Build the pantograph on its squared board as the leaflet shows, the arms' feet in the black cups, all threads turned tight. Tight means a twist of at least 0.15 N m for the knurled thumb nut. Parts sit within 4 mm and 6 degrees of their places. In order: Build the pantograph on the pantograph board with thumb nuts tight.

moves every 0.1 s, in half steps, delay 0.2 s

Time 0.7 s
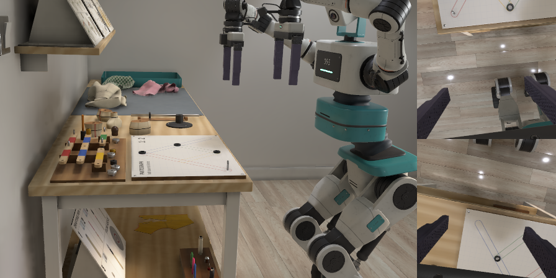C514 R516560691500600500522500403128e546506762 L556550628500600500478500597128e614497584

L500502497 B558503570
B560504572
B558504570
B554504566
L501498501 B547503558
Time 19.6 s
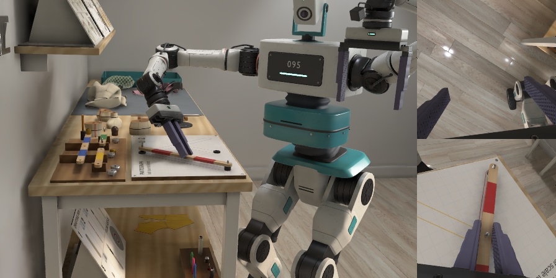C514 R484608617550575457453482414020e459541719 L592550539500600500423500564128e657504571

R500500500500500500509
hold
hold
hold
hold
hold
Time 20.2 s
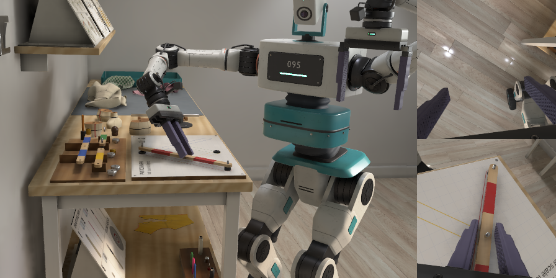C514 R484608617550575457453482414029e459541719 L592550539500600500423500564128e657504571

hold
R488484510500502500500
R471470522503504500509
R444470538506514500500
R419478550507526498500
R402484559507534498500
R397490562510536498500
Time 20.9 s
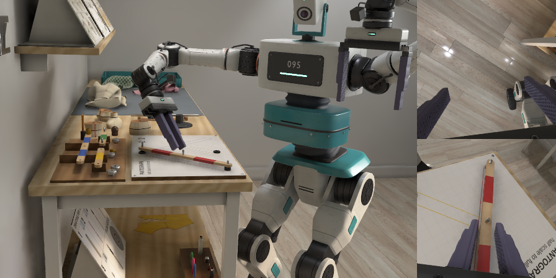C514 R475603623547576455446484417031e459540724 L592550539500600500423500564128e657504571

R395494561510538495500
R395494561507540495500
R394492563506540497500
R394492563504540496500
R394492560503540494500
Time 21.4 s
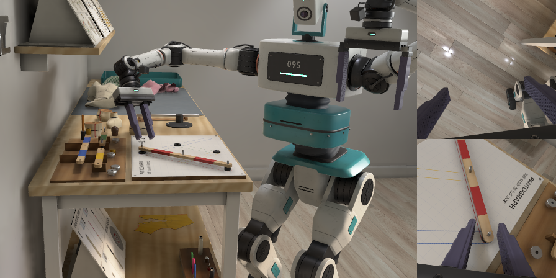C514 R446600640531578446420492441038e464541739 L592550539500600500423500564128e657504571

R395492561501540493500
R399494560501538493500
R409498555500534494500
R436506537498524496500e500496500 Le499500501
R461514521500516497500
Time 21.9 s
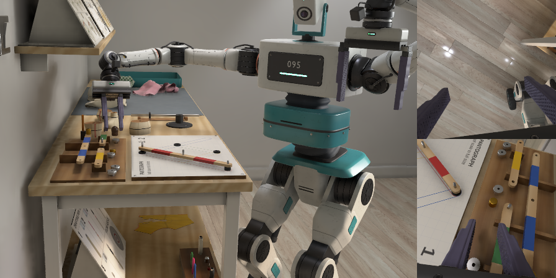C514 R418598656515577439403498474038e466542745 L592550539500600500423500564128e657504571

R481510509500508500500
hold
hold
hold
R501510490
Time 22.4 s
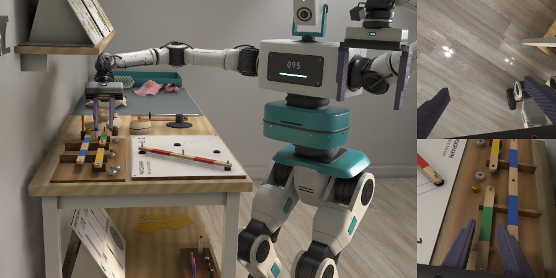C514 R410600661511577437401500484038e466541744 L592550539500600500423500564128e657504571

R502520483
R503524481
R502522483
R502514489
hold
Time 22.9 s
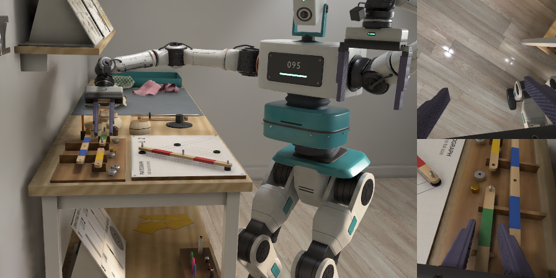C514 R411604658511577437401500484038e465542743 L592550539500600500423500564128e657504571

hold
R500500500500500500462
R500500500
hold
hold
hold
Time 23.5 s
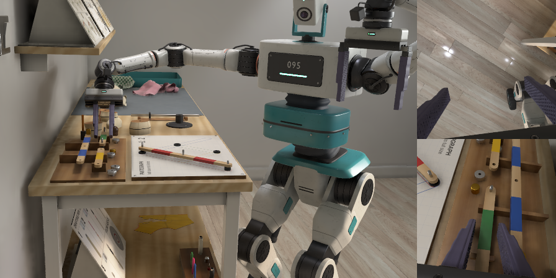C514 R411605656510577437401500484031e465542742 L592550539500600500423500564128e657504571

hold
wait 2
R513486504
R531474504
R560468509
R584472512
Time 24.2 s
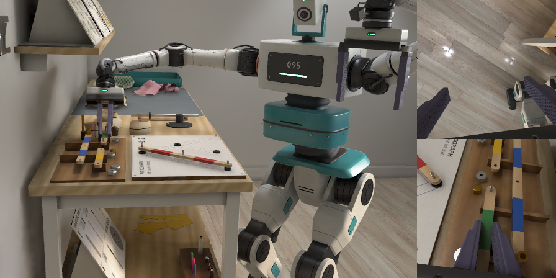C514 R413603657510577437401500484019e466542743 L592550539500600500423500564128e657504571

R601478511499492499500
R611482509499482499500
R618492502500470497500
R620498496500460497500
R621508492501450499500
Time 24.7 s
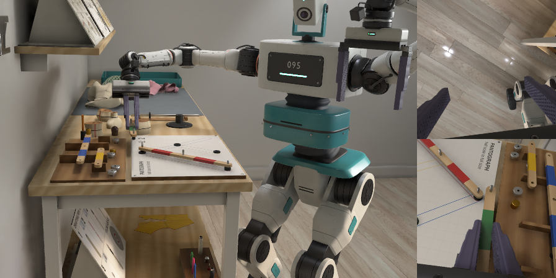C514 R438597660515577438403499476019e476544759 L592550539500600500423500564128e657504571

R621512489501442499500
R621512489501440499500
R618512489499442499500
R611514491499444499500
R596516493501450499500
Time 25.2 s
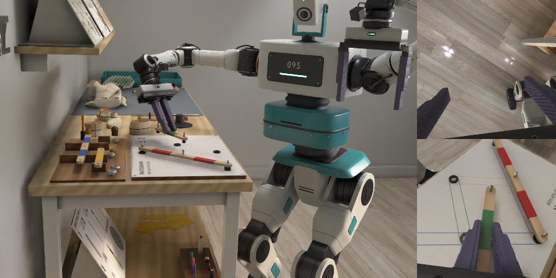C514 R471599658542577453426500433019e475543758 L592550539500600500423500564128e657504571

R566518496501466499500
R537520498499482499500
R517514499499492499500
R506506500500498500500
R500500500
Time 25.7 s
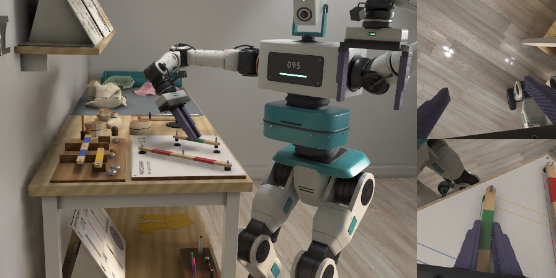C514 R490604656556577469452500412019e469543750 L592550539500600500423500564128e657504571

hold
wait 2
R500502500
R500504500
R500506500
R500508500
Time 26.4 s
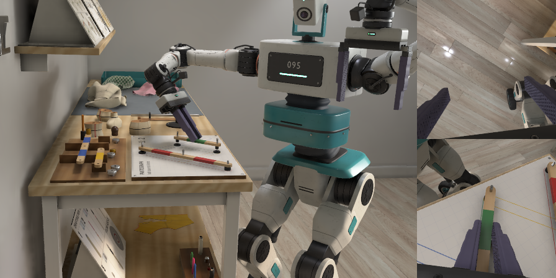C514 R490605656556577469452500412019e469543750 L592550539500600500423500564128e657504571

R500510500
R500510500
R500508500
hold
hold
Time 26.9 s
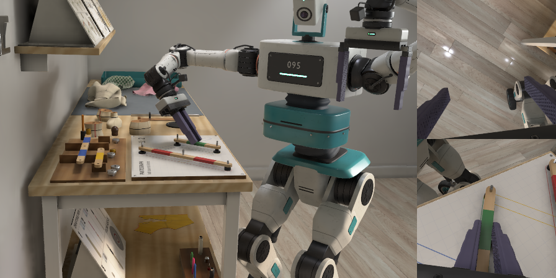C514 R490607656556577469452500412019e469543749 L592550539500600500423500564128e657504571

hold
R500498500500500500510
R500500500500500500509
R500500500
hold
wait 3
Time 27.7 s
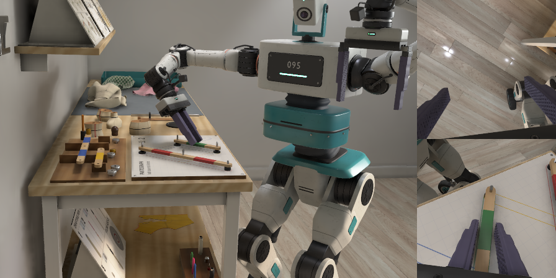C514 R490607656556577469452500412028e469543749 L592550539500600500423500564128e657504571

hold
R486484503501500501500
R470472503503504503510
R452474481510512509500
R440484456521520516500
R434492439524526522500
R433498433522530523500
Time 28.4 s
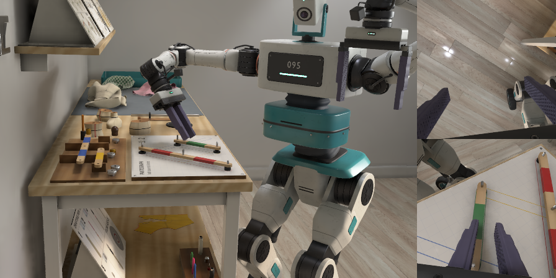C514 R482602654550581470447502415028e468543748 L592550539500600500423500564128e657504571

R435500432521530525500e473476420
R435500432521532525500e477472416
R435500432520532526500e482476416
R435500432515532528500e488478416
R433498431513534528500e495472417 L500500500
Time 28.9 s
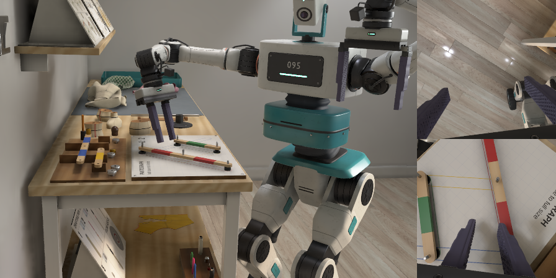C514 R465602636524595479425505435038e460537727 L592550539500600500423500564128e657504571

R432498432513534528500
R432496432510534528500
R433496433508534529500
R432496432504532531500
R429496432504532531500
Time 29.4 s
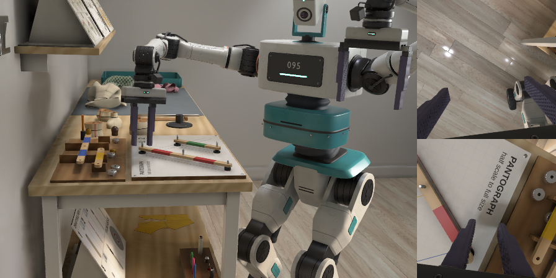C514 R447601617495599488408491461038e459531702 L592550539500600500423500564128e657504571

R423500442503528527500
R420502451499520521500
R431504469499510513500
R450504487
R473504497
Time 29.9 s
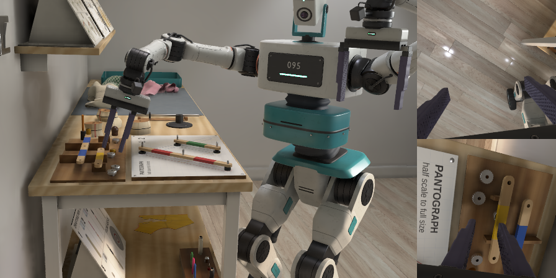C514 R427600601471596495406471484038e465530679 L592550539500600500423500564128e657504571

R490502499499500501500
hold
hold
R494514500
R492524500
R490530499
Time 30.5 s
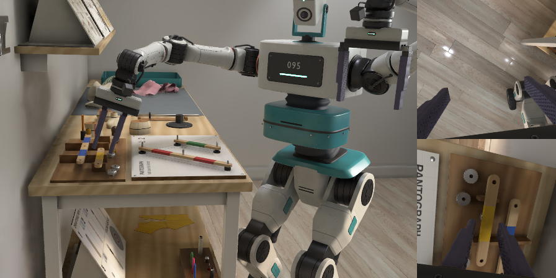C514 R422601600470595495406469484038e467532675 L592550539500600500423500564128e657504571

R490526499
R494516500
hold
hold
R500500500500500500462
